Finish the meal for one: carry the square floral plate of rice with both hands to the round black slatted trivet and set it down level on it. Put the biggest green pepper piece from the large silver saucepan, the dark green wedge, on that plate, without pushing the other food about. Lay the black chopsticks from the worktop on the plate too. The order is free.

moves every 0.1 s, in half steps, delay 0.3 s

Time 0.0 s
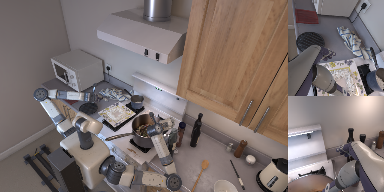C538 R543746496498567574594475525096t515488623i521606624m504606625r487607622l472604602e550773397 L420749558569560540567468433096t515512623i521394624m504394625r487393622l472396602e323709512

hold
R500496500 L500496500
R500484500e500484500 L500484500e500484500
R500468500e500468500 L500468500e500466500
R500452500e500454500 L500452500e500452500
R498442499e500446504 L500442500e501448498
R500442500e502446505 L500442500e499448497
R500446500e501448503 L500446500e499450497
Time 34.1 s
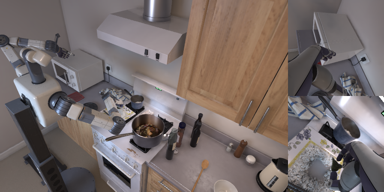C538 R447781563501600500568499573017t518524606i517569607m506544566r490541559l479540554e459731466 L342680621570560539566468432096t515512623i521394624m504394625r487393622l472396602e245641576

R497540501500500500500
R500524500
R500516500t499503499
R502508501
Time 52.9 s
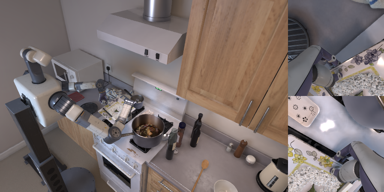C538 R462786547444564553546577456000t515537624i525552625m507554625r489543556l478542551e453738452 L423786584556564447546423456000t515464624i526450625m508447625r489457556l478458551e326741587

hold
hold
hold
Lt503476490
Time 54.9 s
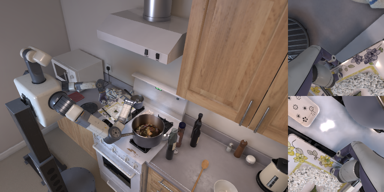C538 R462786547444564553546577456000t514537624i525552625m503554625r489543556l478542551e453738452 L423786584556564447546423456001t516464624i526450625m507447624r489457556l478458551e326741587

R479484521495494502500 L468486516498496504500
R470482530495494502500e505496536 L458482522496494505500
R460478538492492503500 L445480527495492506500
R451478543492490503500 L435478529495490506500
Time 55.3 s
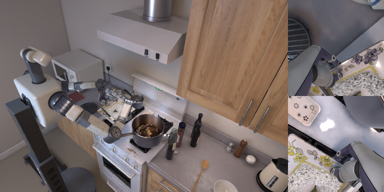C538 R461785548444564552547577456000t514537624i525552625m503554625r489543556l478542551e453738454 L422785584556564447547423457001t516464624i526450625m507447624r489457556l478458551e325741587

R438478546492488503500i495488495 L422478534495490506500e438502515
R428480548494488504500 L413480534495490506500
R422482547494490504500 L407484533497492507500
R417488544494492504500 L403488531497492505500
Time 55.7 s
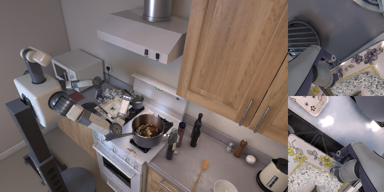C538 R454782554439564547547576455000t514537624i525552625m503554625r489543556l478542551e454738462 L413782589557564448552423462001t516464624i526450625m507447624r489457556l478458551e317741590

R415494539495492502500 L402494529498494504500
R412500536 L401500526499494502500t505476490i494514494m498512493
R410504530498494499500 L399502525
R407506527 L398506522501496503500e406486493
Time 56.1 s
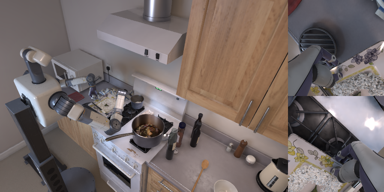C538 R439779563435564540547576456001t514538624i522552625m503554625r489543556l478542551e450740473 L396780595558564449556424468001t516464624i526450625m507448624r489457556l478458551e302741593

R406506526498494499500 L399508521501496503500i492514493m503513491
R407506527e469514536 L399508521
R410506526501496498500e469512536 L404506521502498501500
R415506524501496498500 L411506520502496501500t505475490i499511496
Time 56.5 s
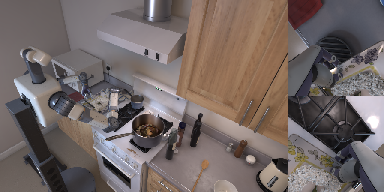C538 R422780570433564537548576457001t514537624i522553625m503554625r489543556l478542551e444744481 L377780600560563451558424471001t516466624i527451625m502449624r489457556l478458551e284739593

R426508520 L421508518
R437512516498496499500t504524490m502487492 L431510514501496503500
R452520513 L446518512t503475490i496515493m501512492
R464526510 L460526510
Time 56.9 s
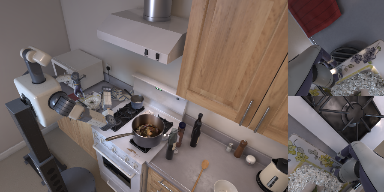C538 R404782575432564535549576458001t514538624i522553626m503553625r489543556l478542551e438747488 L359782604561564452558424472001t515465624i521449625m503448624r489457556l478458551e267733590

R478538505 L473538505i498514494m499510494
R488544503 L485544504i502509497m497507496
R498548499 L494548499i501510496m498509495
R501544498 L497544501i497514494m500511493
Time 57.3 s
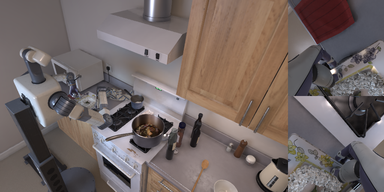C538 R394786578431564534550576459001t513537624i522553626m503553625r489543556l478542551e432749492 L348786606561564453559424474001t514465624i519450625m509449623r489457556l478458551e258729588

R502540496 L498538499
R501532498 L498532499
R501522498 L498524499
R503516499 L498516499
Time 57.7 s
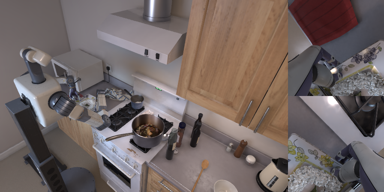C538 R392795578431564534550576459001t513538624i522553625m503553625r489543556l478542551e429751492 L346795607561564453559424474001t516464624i524448626m507448624r489457556l478458551e258731586

R501512498 L498510499
R502510496 L498508499
hold
hold
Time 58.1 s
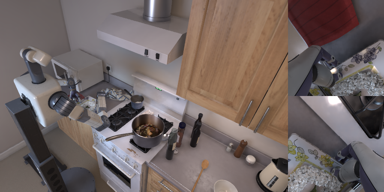C538 R392800578431564534550576459001t513538624i522553626m503553625r489543556l478542551e428752491 L346801607561564453559424474001t516464624i524448626m506448624r489457556l478458551e259733585

R503498499
hold
Rt503524490
hold
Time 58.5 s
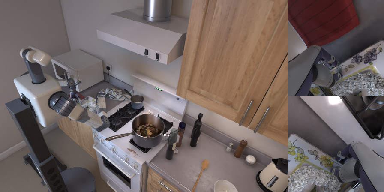C538 R392802578431564534550576459001t513537624i522553625m503554625r489543556l478542551e427752491 L346802606561564453559424474001t515464624i524449626m506448624r489457556l478458551e259734585

hold
R501498498t503522491i499488495 L500500500500500500500t502478491i497512495m499510494
Rt501510497i500495498m501494497 Lt501490497i499505498m499505498
Rt500499500i499501500m500501500 Lt500501500i500499500m500499500
Rt500498500i499503500m499502500 L498498499t500503500i500498500m500498500
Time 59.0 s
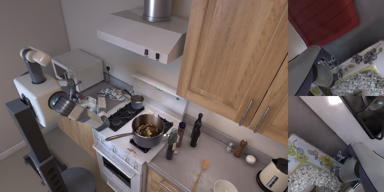C538 R392802578431564534550576459001t513538624i522552625m503554625r489543556l478542551e427752491 L346802606561564453559424474001t515464624i524449626m506448624r489457556l478458551e259734585

Rt500496500i500504500m499504500 Lt500504500i500496500m500496500
Rt501494500i500510500m500506499r500498502l500499501 Lt500506500i500489500m500493500r500501502l500501501
Rt501496500i500508500m502507499r500498506l501498505 L500500500t500503500m500493500r500502506l501502505
R500500500502500501500t501498500i501504500m503504500r500500505l500499503 Lt500499500i500494500r500501504l501503505
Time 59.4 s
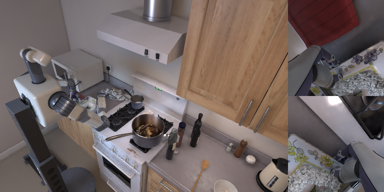C538 R392802578431564534550576459006t513535624i522555626m502557626r489543556l478542551e427752491 L346802607562563453559424474006t515467624i524447626m507445625r489457556l478458551e259734585

Rt501500500m503501501r500500503l501499505 Lt500498500m500498501r501502504l500501504
R503500499500500500500r500500502l501499504 L497498501r500501505l500500503
R506498496497500496500t501500500m501499500r500500502 L491496505
R511494492495498493500r500500502 L485494508r500499503
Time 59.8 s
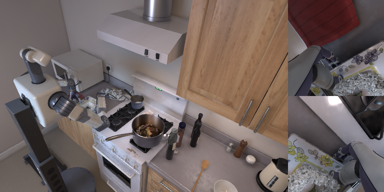C538 R392802578431564534550576459017t514531624i523563626m504563625r490541561l478540555e428752491 L346802607561564453559424474017t515470624i524437626m507438625r490459560l478460555e259734585

R516492490493498488500r500500502l500500502 L481494511l501500501
R519492489492498485500r500500502l500500501e515484511 L481494513r500500501
R519492489490498484500 L481492513
R516488490492498485500r500499501 L481484511l500501501
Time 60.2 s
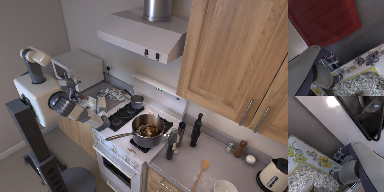C538 R394801577433566532553574458016t515531624i523562626m506563625r490541563l479539558e428752491 L344801608561564453559424473017t515469624i524437626m507437625r490460565l478460558e258733585

R512482493494498488500 L485474508503500499500
R510470494501500494500 L488462506504500497500
R508456493505500498500r500500501 L489456504506500496500
R508452493508500502500 L492458503e480480499
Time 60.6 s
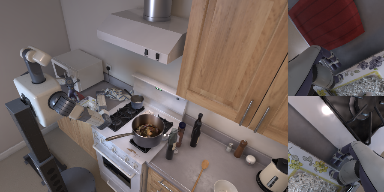C538 R398799575440575528560566455016t515531624i523562626m506563625r490540565l478539559e431749493 L341799610561564454559424474017t515469624i524437626m507437625r490460566l479461559e256730585

R507458495 L495468502
R505474498504500502500 L499482502501500498500
R502488501 L499492502
hold
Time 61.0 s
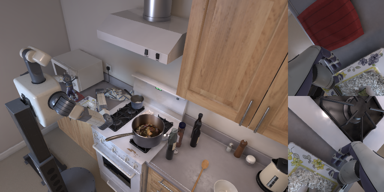C538 R399792574441575530561566457016t515531624i523562626m506563625r490540566l478539559e433748491 L339791611563564456558424471017t515469624i524437626m507437625r490460566l478461559e252725586

hold
hold
hold
hold
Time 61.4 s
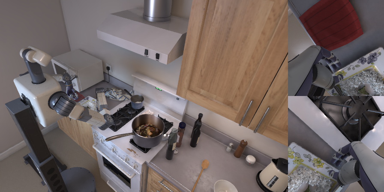C538 R400789574440574531561567457016t515531624i523562626m506563625r490540566l478539559e434748491 L339790611563564456557423471017t515469624i524437626m507437625r490460566l478461559e251724586

L501500503
R501502503
L502500501
hold
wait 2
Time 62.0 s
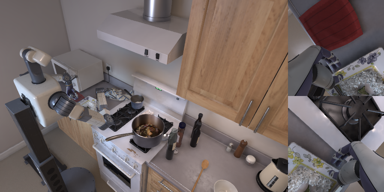C538 R400789574440574531561567457016t515531624i523562626m506563625r490540566l478539559e434748491 L339790611563564456557423471017t515469624i524437626m507437625r490460566l478461559e251724586

R499486493502498501500t500491500i500509500m500509500 L495488497500502500500t500508500i500492500m500492500
R496472485503494504500t500480500i500518500m500519500 L487472494502506501500t500520500i500482500m500482500
R494452475505488504500t500480500i500519500m500519500 L477452487504512502500t500520500i500481500m500481500
R490438469507484508500i500513500m500513500 L472436480504516500500i500487500m500486500
R491430467509482509500e528488478 L468428478504518500500
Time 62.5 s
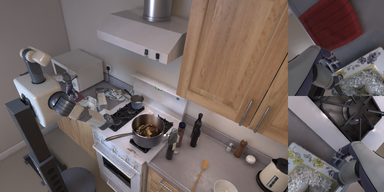C538 R400789574440574531561567458020t515529624i524564626m506565625r490540566l478539559e434748491 L339789611563564456557423471020t515471624i524436626m507436625r490460566l478461559e251724586

R491432467509482509500e537476482 L469430481504518500500
R494446475505486507500e541470489 L476446484502514501500
R495464482504490506500e530476492 L485462490500510500500
R497482492 L491480496500506500500
